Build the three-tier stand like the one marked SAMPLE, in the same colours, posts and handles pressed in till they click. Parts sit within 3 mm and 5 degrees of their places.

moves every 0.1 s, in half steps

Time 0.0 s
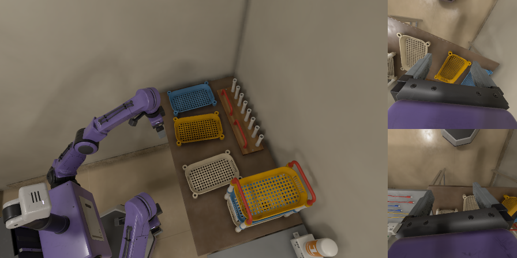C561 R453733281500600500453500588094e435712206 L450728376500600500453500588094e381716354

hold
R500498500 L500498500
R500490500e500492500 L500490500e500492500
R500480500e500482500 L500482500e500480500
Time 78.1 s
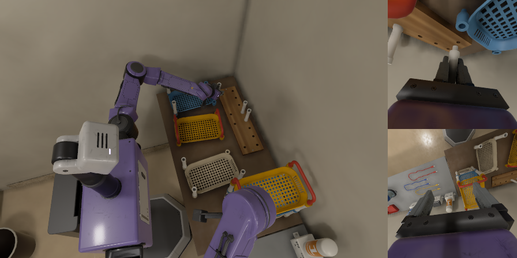C561 R518663267500600500485500599094e475643203 L527775459550569551428500570021e423701430

L471500477
hold
hold
hold
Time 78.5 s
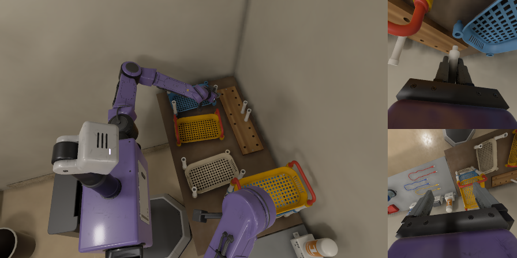C561 R518664268500600500485500599094e475643203 L523775457550570551428500570021e420701430

hold
L498518502
L498536504
L500546504
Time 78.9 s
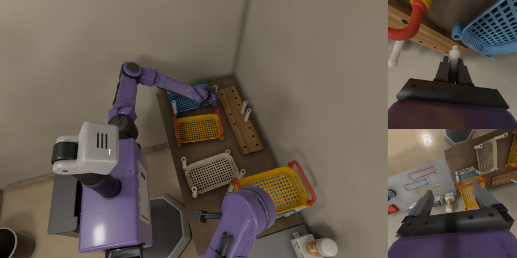C561 R518663267500600500485500599094e475643203 L523777457550570551428500570021e421701430

L500542502
L502536500
L500534500
L500534502
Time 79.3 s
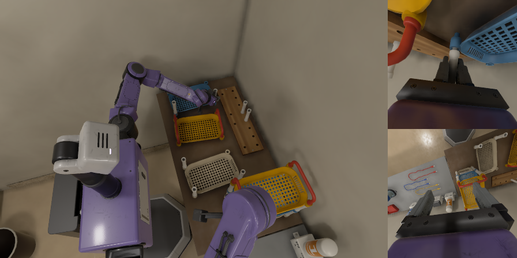C561 R518664268500600500485500599094e475643203 L524785457550570551428500570021e425702430

L502530504
L500526502
L500526502
hold
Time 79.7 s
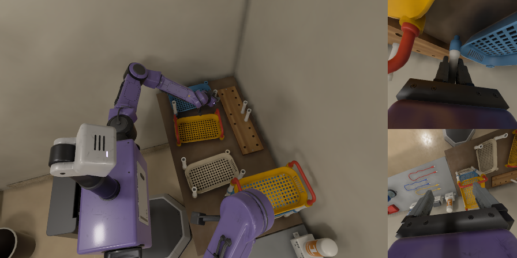C561 R517663266500600500485500599094e476643203 L524786457551568552428500570021e427703430

L500522504
L498506502
L496490500
L496486500
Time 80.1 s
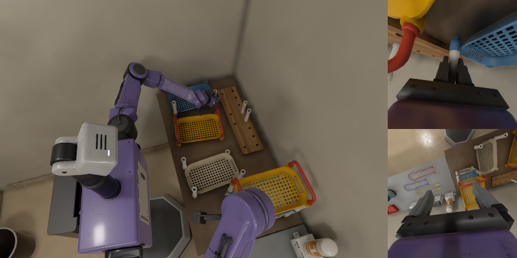C561 R517664267500600500485500599094e475643203 L524786457551569552428500570021e425703430

hold
hold
L498494496502500502500
L500498498
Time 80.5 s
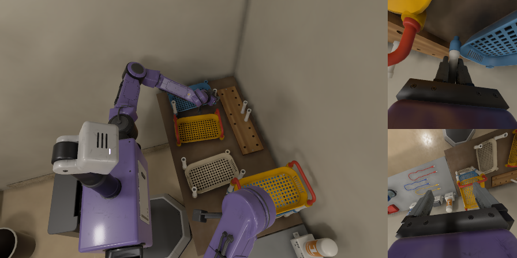C561 R517663267500600500485500599094e475643203 L523784457551569551428500570021e424702430

hold
hold
hold
hold
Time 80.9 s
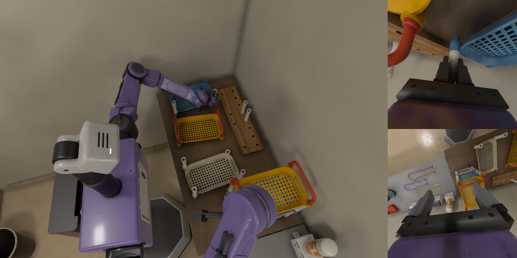C561 R518663268500600500485500599094e475643203 L524785457550569552428500570021e424702430

L500504498
L500510498500500500519
L500512500
hold
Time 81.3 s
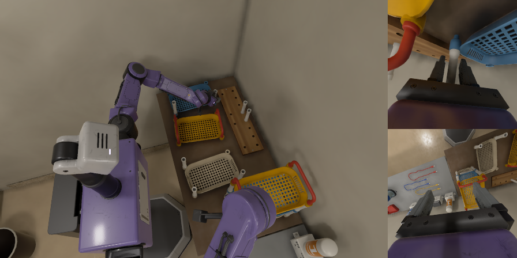C561 R518663267500600500485500599094e475643203 L523786457550569552429500570040e425702430

hold
L500496500
L500472500
L500446500
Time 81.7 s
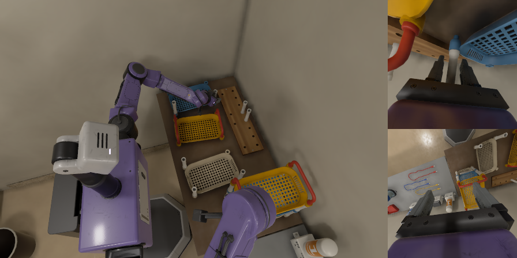C561 R518663268500600500485500599094e475643203 L523786457550569552428500570040e425702430

L500414500
L502396498
L513388488498502502500
L528398477498504502500
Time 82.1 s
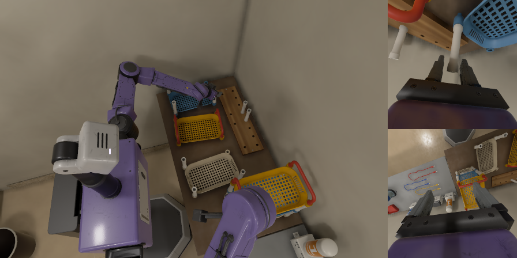C561 R518663268500600500485500599094e475643203 L524768457550569551429500570040e418701430

L556434457496508504500
L578476439497514506500
Re500498500 L594504427495516507500e590494498
L598514422495518507500
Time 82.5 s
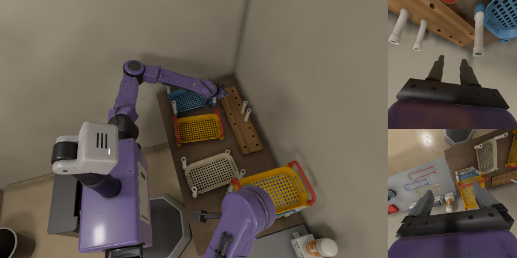C561 R518663267500600500485500599094e475643203 L536760448551572546434499575040e427699430

L596518421493516507500
L594516421493518507500
L592514423495516507500
L588514426495516507500
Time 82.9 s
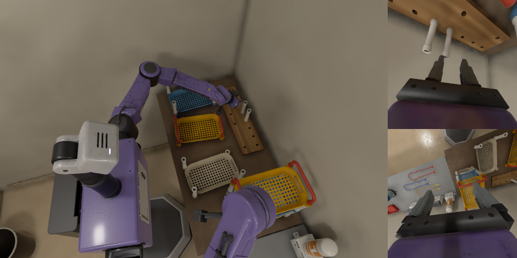C561 R518663268500600500485500599094e475642203 L551763435552576539441500581040e444699427

L575512437495514507500
L559510451496512504500
L535504472
hold
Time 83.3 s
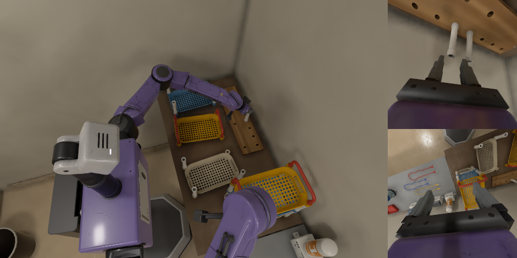C561 R518664267500600500485500599094e475642203 L564766424552579532448500585040e456699422

hold
hold
hold
L504522504
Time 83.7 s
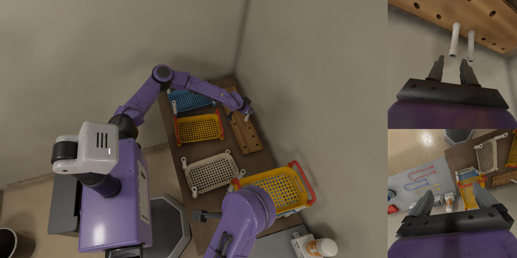C561 R518663268500600500485500599094e475642203 L565765424553579532448500585040e457699422

L511548507e517520490
L517576510e528532483
L519590512e532538478
L517592510498502500500e534536476
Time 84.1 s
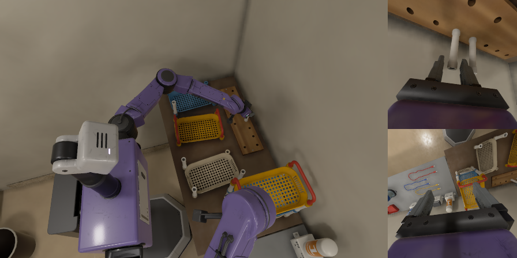C561 R518663267500600500485500599094e475642203 L567774425552579532448500585040e461703420

L511582507e530534479
L504564504e520526484
L500548500e513524488
L500526500
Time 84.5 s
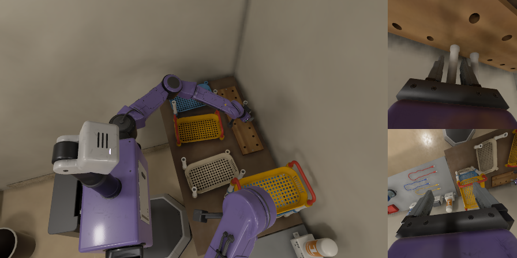C561 R518664267500600500485500599094e475642203 L569789427553579531449500586040e465708416

hold
hold
L500500500
L500500500500500500460
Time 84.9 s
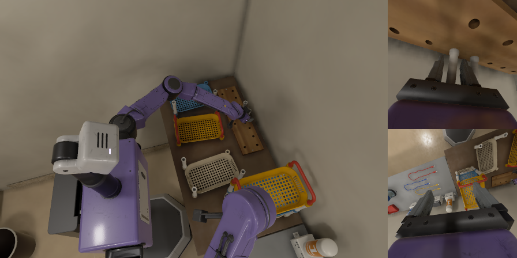C561 R518663267500600500485500599094e475642203 L569791427553579531449500586040e465709416

hold
hold
hold
L500484500
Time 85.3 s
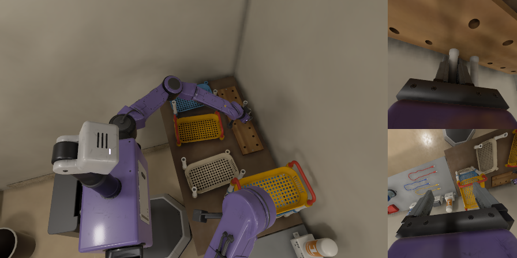C561 R518663267500600500485500599094e475642203 L569791427553579531449500586021e465709416

L500456500
L492432485
L475422459
L458436428
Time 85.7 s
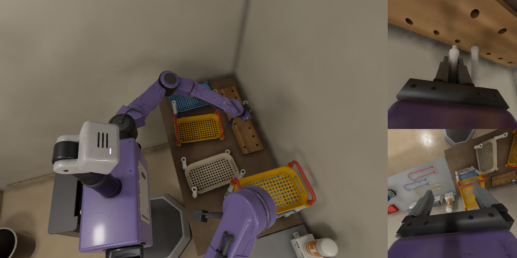C561 R518664268500600500485500599094e475642203 L566780423553579531449501586021e462705419

L445460408e464482522
L438482394e474496515
L435494389
L433496387
